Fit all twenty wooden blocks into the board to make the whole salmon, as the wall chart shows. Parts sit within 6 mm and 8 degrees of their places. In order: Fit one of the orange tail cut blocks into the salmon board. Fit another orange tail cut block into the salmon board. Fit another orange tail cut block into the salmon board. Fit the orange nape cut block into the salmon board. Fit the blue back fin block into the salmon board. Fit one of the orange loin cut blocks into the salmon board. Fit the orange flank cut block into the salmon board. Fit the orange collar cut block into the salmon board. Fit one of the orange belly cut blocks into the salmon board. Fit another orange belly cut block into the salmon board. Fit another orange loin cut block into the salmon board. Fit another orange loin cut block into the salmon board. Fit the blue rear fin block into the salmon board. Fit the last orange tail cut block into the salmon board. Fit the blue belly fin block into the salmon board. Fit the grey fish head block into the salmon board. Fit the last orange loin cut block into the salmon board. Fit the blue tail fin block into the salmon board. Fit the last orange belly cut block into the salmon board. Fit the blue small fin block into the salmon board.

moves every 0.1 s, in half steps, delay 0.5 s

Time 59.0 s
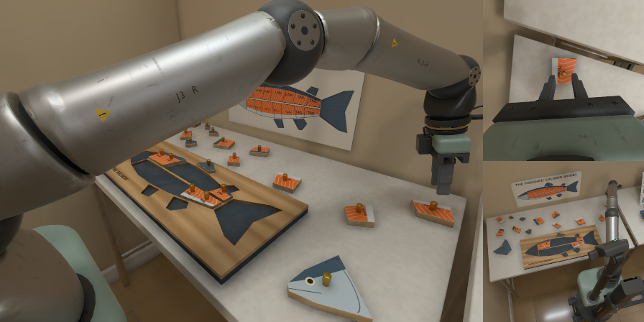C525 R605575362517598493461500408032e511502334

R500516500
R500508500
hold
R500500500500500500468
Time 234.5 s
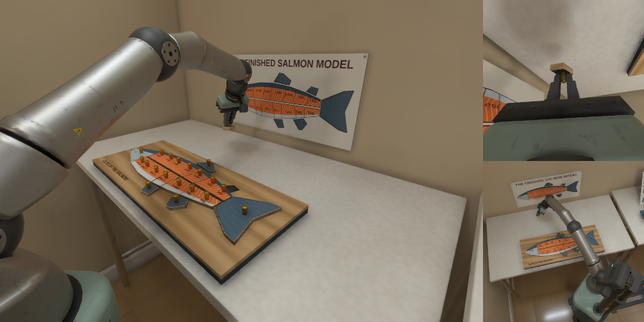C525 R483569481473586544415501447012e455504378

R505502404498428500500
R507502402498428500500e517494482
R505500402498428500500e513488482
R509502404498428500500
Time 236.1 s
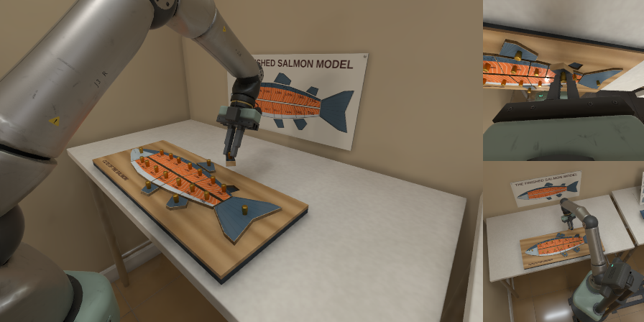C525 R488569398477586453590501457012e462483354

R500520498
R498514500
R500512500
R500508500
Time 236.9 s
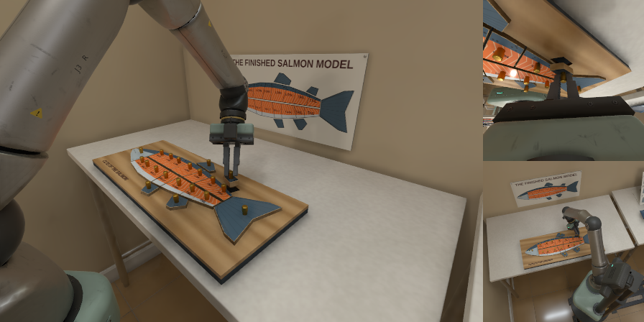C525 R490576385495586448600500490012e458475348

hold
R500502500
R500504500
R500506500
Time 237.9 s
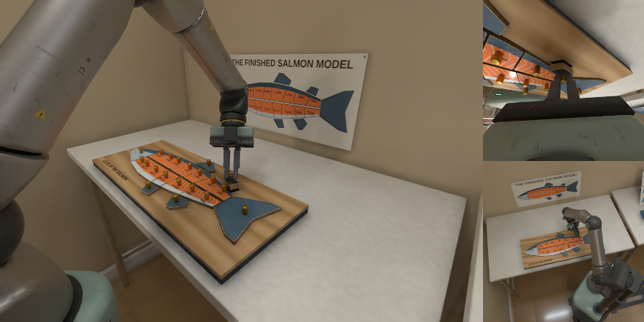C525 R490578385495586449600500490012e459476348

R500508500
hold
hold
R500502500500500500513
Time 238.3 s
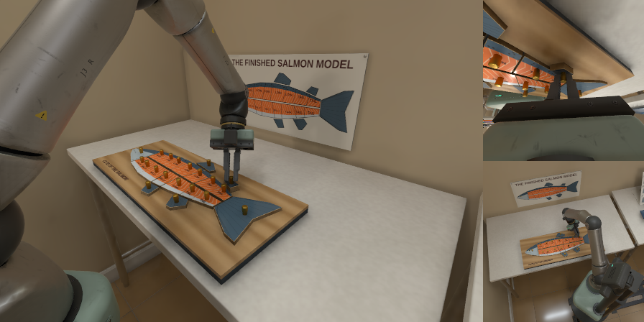C525 R490580385495586448600500490012e460477349

hold
hold
hold
R500498500
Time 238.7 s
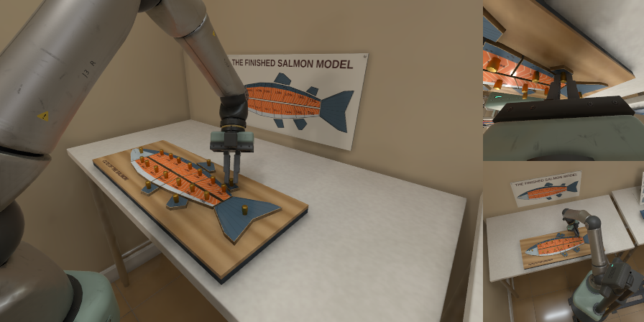C525 R490582385495586448600500490012e460478349

R500492500
R500482500
R500456500
R498430502502504500500
R487412508508514499500
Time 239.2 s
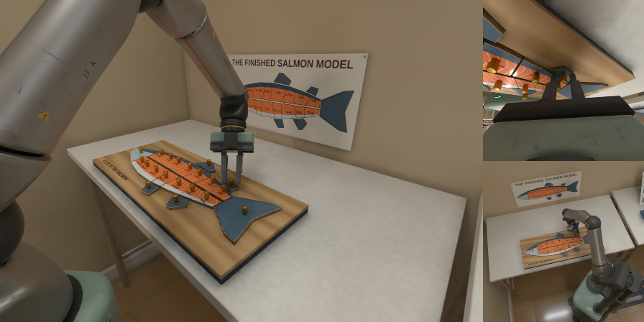C525 R490582385495586448600500490025e460478349

R478406515512524498500
R467408520519536494500
R460420525523544493500
R458446525523544493500
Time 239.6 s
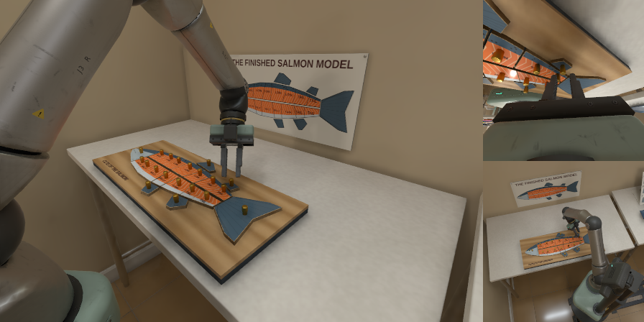C525 R489575385495586449599500490025e459476348

R465472523521538493500
R478490517513526494500
R487496508506514497500
R496500503502506500500
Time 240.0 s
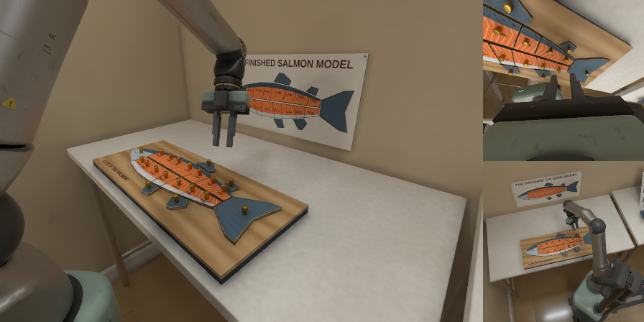C525 R484555388488591461595499469025e451467339

hold
R500502500500500500500
R500500500
hold
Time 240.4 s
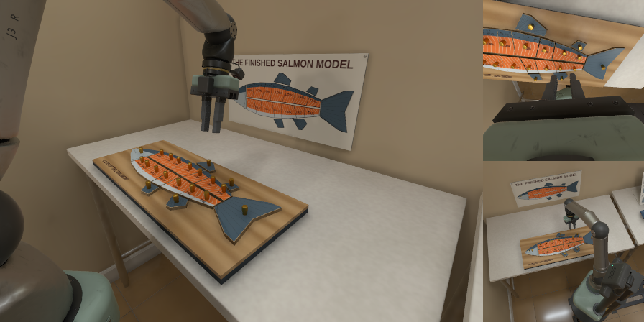C525 R477549393485596476584500447025e444462333

hold
hold
hold
hold
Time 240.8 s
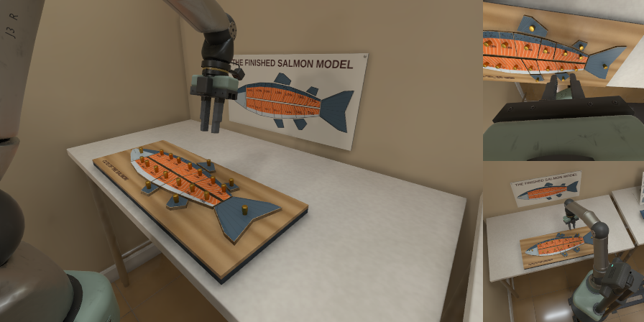C525 R477549393485596477584500445025e443462332

hold
hold
hold
hold
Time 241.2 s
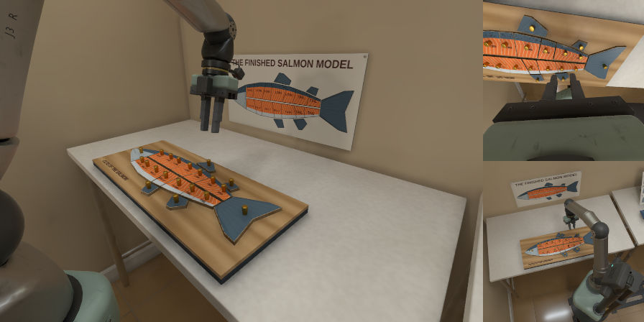C525 R477549393485596477584500445025e443462332

hold
hold
hold
hold
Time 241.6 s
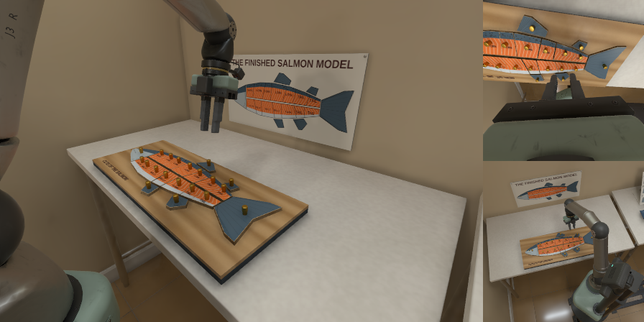C525 R477549393485596477584500445025e443462332

done
